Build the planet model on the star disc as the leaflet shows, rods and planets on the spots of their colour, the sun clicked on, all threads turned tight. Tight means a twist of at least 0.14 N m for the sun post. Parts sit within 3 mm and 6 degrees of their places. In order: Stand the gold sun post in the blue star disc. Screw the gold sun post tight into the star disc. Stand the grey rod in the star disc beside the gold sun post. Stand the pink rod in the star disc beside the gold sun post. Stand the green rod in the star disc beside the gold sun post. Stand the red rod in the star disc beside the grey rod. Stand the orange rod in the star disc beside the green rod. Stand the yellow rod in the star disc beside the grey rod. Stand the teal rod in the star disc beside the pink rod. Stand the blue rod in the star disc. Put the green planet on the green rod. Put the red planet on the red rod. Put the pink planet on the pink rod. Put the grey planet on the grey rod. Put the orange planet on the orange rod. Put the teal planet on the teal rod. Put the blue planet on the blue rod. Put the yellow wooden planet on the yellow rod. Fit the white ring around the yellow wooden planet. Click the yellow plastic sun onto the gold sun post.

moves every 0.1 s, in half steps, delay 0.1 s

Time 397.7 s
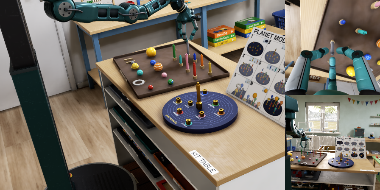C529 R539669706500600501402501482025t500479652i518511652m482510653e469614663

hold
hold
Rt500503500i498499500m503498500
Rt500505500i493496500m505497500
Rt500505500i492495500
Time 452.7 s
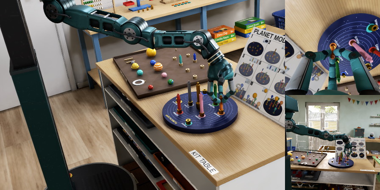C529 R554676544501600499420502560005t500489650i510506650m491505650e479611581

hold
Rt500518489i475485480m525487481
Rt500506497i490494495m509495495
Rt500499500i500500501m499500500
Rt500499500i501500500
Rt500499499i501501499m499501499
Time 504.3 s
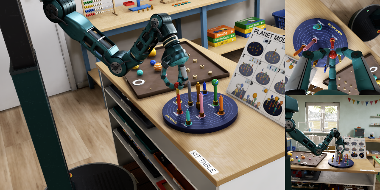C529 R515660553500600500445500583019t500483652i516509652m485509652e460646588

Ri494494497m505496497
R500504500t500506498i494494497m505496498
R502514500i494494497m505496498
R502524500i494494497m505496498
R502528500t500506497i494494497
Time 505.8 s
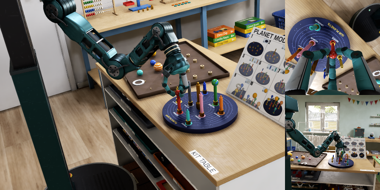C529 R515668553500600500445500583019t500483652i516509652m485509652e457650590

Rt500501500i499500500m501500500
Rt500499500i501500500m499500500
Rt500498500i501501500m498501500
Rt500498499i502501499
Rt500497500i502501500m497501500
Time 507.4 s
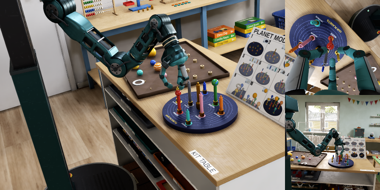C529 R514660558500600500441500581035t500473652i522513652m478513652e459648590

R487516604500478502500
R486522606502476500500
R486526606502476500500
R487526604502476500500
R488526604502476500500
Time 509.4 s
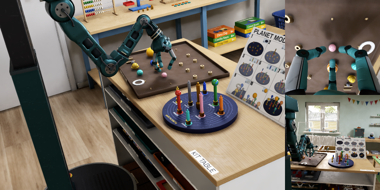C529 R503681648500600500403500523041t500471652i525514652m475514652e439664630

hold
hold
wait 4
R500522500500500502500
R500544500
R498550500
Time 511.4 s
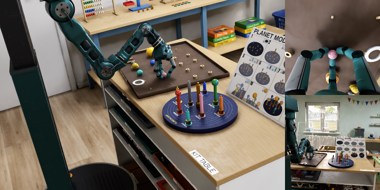C529 R503691648499600500402499522024t500480652i518510652m482510652e434666628

R500492500t500508497
R500486500i490494496m510494495
R500482500
R500476498500502500500
R507462485500504500500
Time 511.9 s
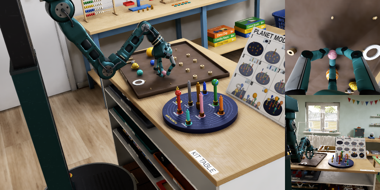C529 R503688648500600500402500522022t500481652i517510652m483510652e435666629

R517450469500508500500
R531450444500512500500
R540454423500518500500
R543460411500520500500
R543464409500520502500
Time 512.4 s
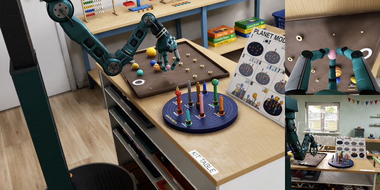C529 R510676635500600500406500533022t500481652i517510652m483510652e444662627

R542468407498520502500
R542468407498520500500
R538470404498520500500
R536470404500520500500
R534470403500520498500
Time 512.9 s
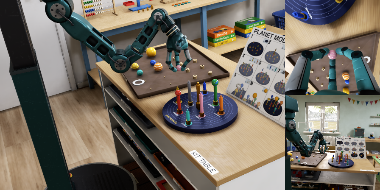C529 R521668610499600500413499550022t500481652i517510652m483510652e456655618

R532470403498520498500
R529470402498520500500
R527470401498520500500
R525470399500520500500
R521470398500520500500
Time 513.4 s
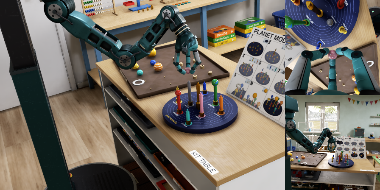C529 R529660584499600500424499565022t500481652i517510652m483510652e466646605

R519472400498520498500
R517472399498520498500
R515476399498520500500
R515480399498520500500
R513490409498518500500
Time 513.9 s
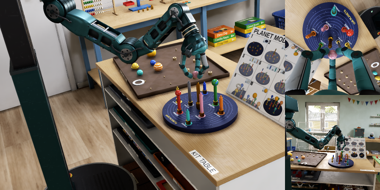C529 R534653557499600500437499578022t500481652i517510652m483510652e472634590

R509500424498514498500
R505510452498508498500
R503516478500504500500
R501510494500502500500
R500504500
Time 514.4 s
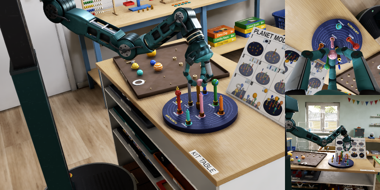C529 R536655542499600501444499583022t500481652i517510652m483510652e473626582

hold
hold
hold
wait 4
R500512500
R500524500
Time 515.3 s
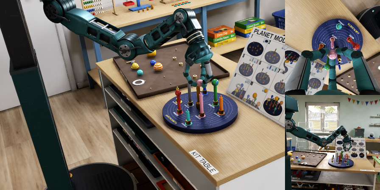C529 R535655543500600500444499583022t500481652i517510652m483510652e473627582

R500530502
R500528500
R500522500
R500514500
R500512500
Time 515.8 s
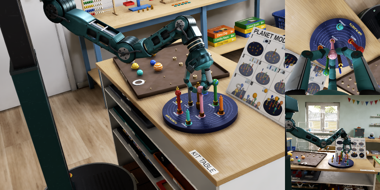C529 R536662543499600500444499583022t500481652i517510652m483510652e471630583

R500512500
R500508500
hold
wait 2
Rt500504499i495497498m505497498
Rt500501500i499500500m501500500
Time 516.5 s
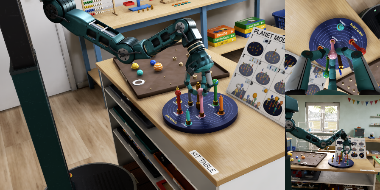C529 R536664543499600500444499583022t500481652i517510652m483510652e471631583

Rt500499500i501500500m499500500
Rt500498500i501501500m499501500
Rt500498499i502501499m498501499
Rt500497500i502501500m498501500
Rt500497500i503502500m497502500
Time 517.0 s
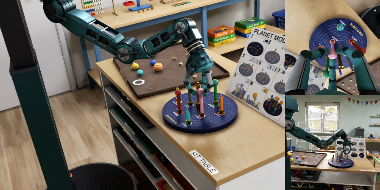C529 R536664543499600500444499583027t500478652i519511652m481511652e471631583

Rt500497500
Rt500498500
Ri501501500m499501500
R500494500
R500482500
R501464506t500501500i498499500m502499500
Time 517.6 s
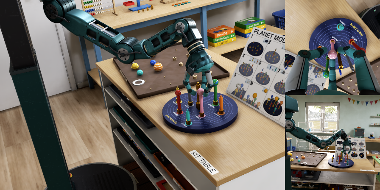C529 R535663543499600500444499583034t500475652i522513652m478513652e471631583

R498446518498494498500t500504499i494496498m506496498
R495446542498486498500t500501500i499499500m501499500
R489462573499480496500t500504499i495497498m505497498
R486480597497474495500t500499501i502501501m498501501
R484496607497472495500
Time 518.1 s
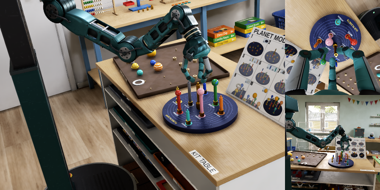C529 R535652551502600499438502578027t500477652i518511651m482511651e472631586

R481506609499470496500
R479514608499470496500
R477518608499470496500
R477520608498470498500
R476520605498472498500
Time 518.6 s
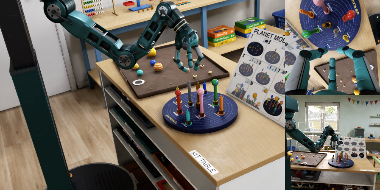C529 R530653579508600498419508559030t500477653i520511652m480511652e466645601

R474520605500472498500
R470522604500470498500
R469522602500470498500
R467520601500470498500
R464520603500472498500
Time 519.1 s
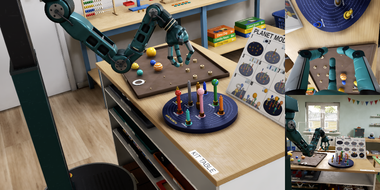C529 R522659607511599499407511535030t500476653i520511652m480512652e457654614

R460522602502472498500
R457522599502472500500
R455522596500470502500
R453522596500470502500
R452522594502470502500
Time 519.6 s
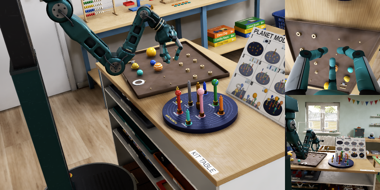C529 R512665634512599502401512509030t500476653i520511652m480512652e447660625

R448522593502472502500
R444522592500472502500
R442522591499470504500
R441522589499470504500
R439522587499472504500
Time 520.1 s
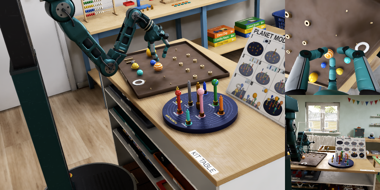C529 R497670659509600504402510482030t500476653i520511652m480512652e437664632

R437522586499472506500
R436522584499470506500
R434522583499470506500
R432524583499472506500
R430524580497472505500
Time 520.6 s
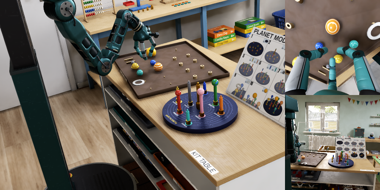C529 R480676682504600503410505457030t500476653i520512652m480512652e428666639

R434522575497472503500
R442518565497476503500
R456514547497482503500
R472508531500488502500
R484504517
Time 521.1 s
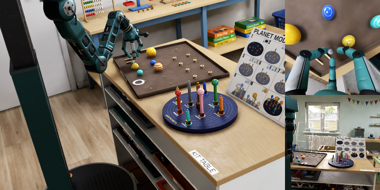C529 R464682700501600500422500438030t500476653i520512652m480512652e423665645

R492502508
R498500502500498500500
hold
hold
R500500500
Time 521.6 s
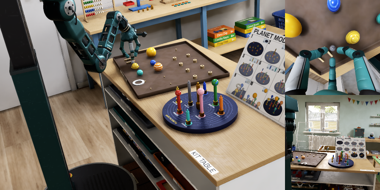C529 R462682702500600500424500435030t500476653i520512652m480512652e422665645

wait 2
R501510496500502502500
R501520494
R501532494
R500538498
R498536498
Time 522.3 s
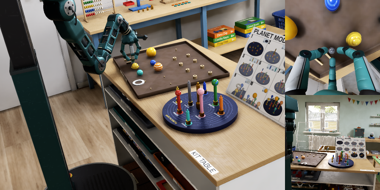C529 R462687701499600500424499436030t500476653i520512652m480512652e421666644

R500524500
R500512500
hold
Rm499501500
Rt500503500i498499500m501499500
Rt500505500i493496500m506496500
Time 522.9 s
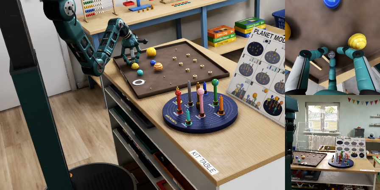C529 R462691701500600500424500436029t500477653i520512652m481511652e420667641

Rt500505500i494497500m508496501
Rt500505500m504498500
Rt500505500m501500500
Rt500503498i496498498m504498498
Rt500506496i491495495m509495495
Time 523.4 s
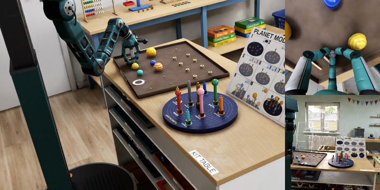C529 R462691701500600500423500436019t500482653i515509653m484509653e420667641

Rt500508496i488493494m513493493
hold
R500494500i490494495
R500488500
R502480500t500508496
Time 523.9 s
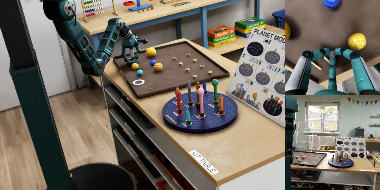C529 R462691701500600500423499436017t500482652i514508652m486508652e420667641

R504474499
R519464488500508500500
R538456476500518500500
R560458460500528500500
R575464449500534500500
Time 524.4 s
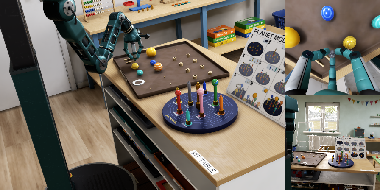C529 R468682698500600500418500442017t500482652i514508652m486508652e423665644

R583470441500538500500
R584474437500538500500
R581478434498538500500
R579480432498538500500
R576480429500538500500
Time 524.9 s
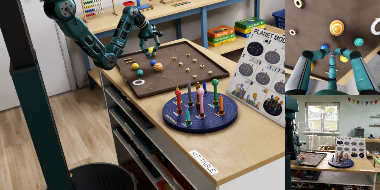C529 R489675681499600500404499473017t500482652i514508652m486508652e435661644

R572482426498538500500
R569482423498538498500
R564482418498538498500
R558480415500538500500
R555480412500538500500
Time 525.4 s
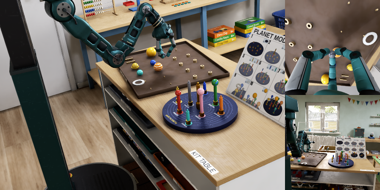C529 R508670661499600500400499508017t500482652i514508652m486508652e446657639

R552482409498538500500
R546482408498538500500
R540482407498538500500
R536482404498540498500
R531482400498538498500
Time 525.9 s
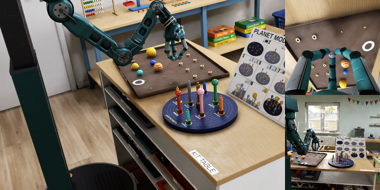C529 R520665636499600500409499542017t500482652i514508652m486508652e457652631

R527482400500538500500
R521484398500538500500
R515484397498538500500
R511482398498538500500i490496495
R509482397500538500500i490496495
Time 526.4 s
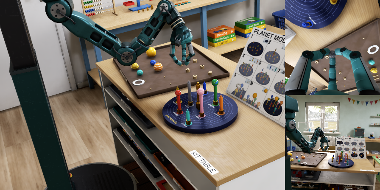C529 R526661609500600500430500571017t500482652i514508652m486508652e464648619

R507484397500538500500i490496495
R503484396498538500500i490496495
R501482398498538500500i490496495
R498484399500538500500i490496495
R496486409500534500500i489496495
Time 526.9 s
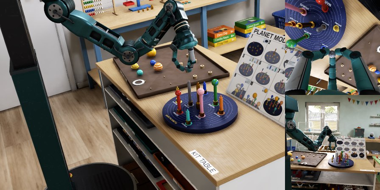C529 R527656582500600501459499591017t500482652i514508652m486508652e469642606

R496488421498528500500i489496495
R496492446498520500500i489496495
R499494467498512500500i489496495
R499498485i489496495
Ri489496495
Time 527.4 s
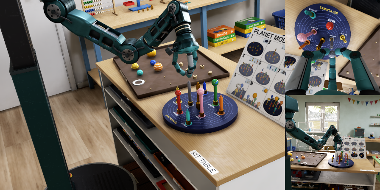C529 R526654566500600500478500597017t500482652i514508652m486508652e471637597

Ri489496495
Ri489496495
Ri489496495
Ri489496495
Ri489496495
Ri489496495
Ri489496495
Ri489496495
R502508502i489496495
R503518503i489496495
R502524502i489496495
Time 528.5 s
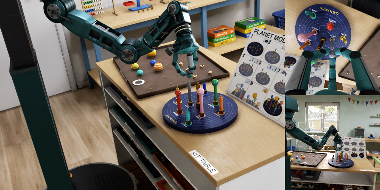C529 R526655566500600500477500597017t500482652i514508652m486508652e471637596

R502526502i489496495
R502522500i489496495
R500516500i489496495
R500512500i489497495
R500512500i489497495
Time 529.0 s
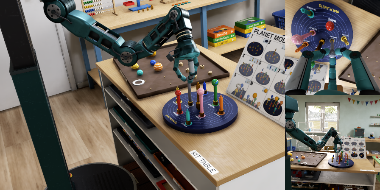C529 R527661567500600500477500597017t500482652i514508652m486508652e470639597

Ri489497495
Ri489497495
Ri489497495
Ri489497495
Rt500506497i491497496m510495495
Rt500502499i497499498m504498498
Rt500499500i501500500m499500500
Rt500499500m499501500
Rt500498500i501501500m498501500
Rt500498500i502501500m498501500
Rt500497500i503502500m497502500
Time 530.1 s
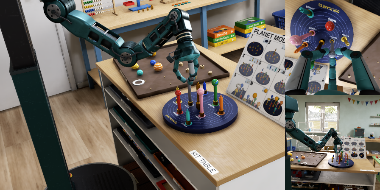C529 R527662566500600500477500597021t500480652i515509652m484509652e469640597

Rt500498500i504502500m497502500
hold
hold
Rt500499500
R500488500
R500476502t500497500i503502500m497501500
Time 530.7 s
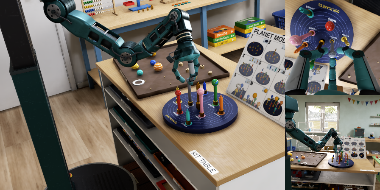C529 R527662566500600500477500597028t500477652i519511652m481511652e469640597

R501466515500496500500t500492500i507504500m493504500
R501466531500490500500t500487500i512507500m488507500
R503476560500480500500t500488500i511506500m489507500
R503492587500470500500
R503508603500464500500
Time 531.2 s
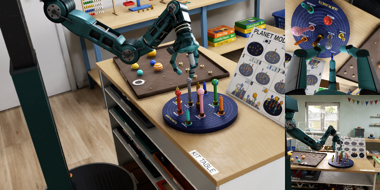C529 R527655573501600500470500595052t500465652i529517652m471517652e471638600

R502516609500462500500
R498520608502462500500
R494522607502464500500
R488524606500464500500
R484524607500462500500
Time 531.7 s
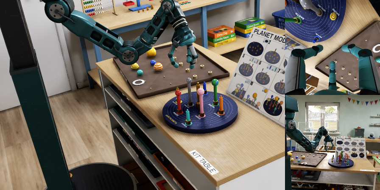C529 R527659601500600500440500580059t500462652i533519652m467519652e467645615

R478524606502462500500
R474524605502464500500
R469524602500464500500
R463524600500462500500
R457524597500464500500
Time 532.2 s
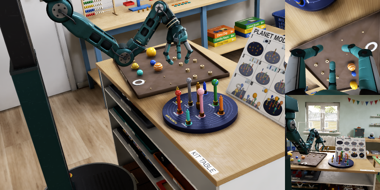C529 R521665629500600500417501555059t500462652i533519652m467519652e458652627

R451524596502464500500
R448526595502464500500
R445526590500464502500
R443524586500464502500
R443522579502466500500
